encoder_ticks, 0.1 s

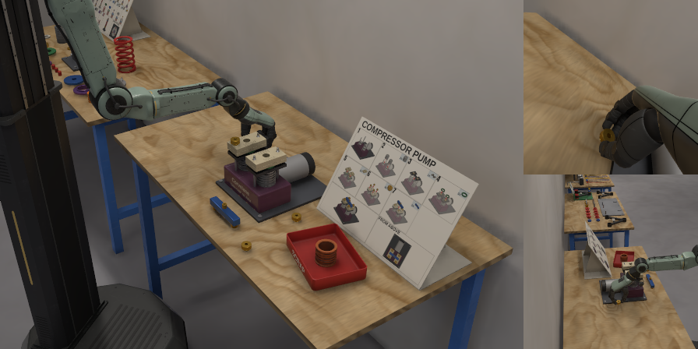R joints -46 6 80 0 -49 -1, 438 406 55, 0 0 -100, 68 73 0, 18, tips 20 38 148, 31 76 149, 8 74 149, -13 48 73. Torso joints 829. Base. Camera 1029 -1315 1103, -27 80 -54, 95 31 -1
1520,2116,2964,2052,1485,2037,18,20,38,148,31,76,149,8,74,149,-13,48,73,829,0,0,2048

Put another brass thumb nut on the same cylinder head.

1549,2119,3026,2147,1410,1877,3,21,53,143,29,67,147,8,67,146,-13,49,70,829,0,0,2048
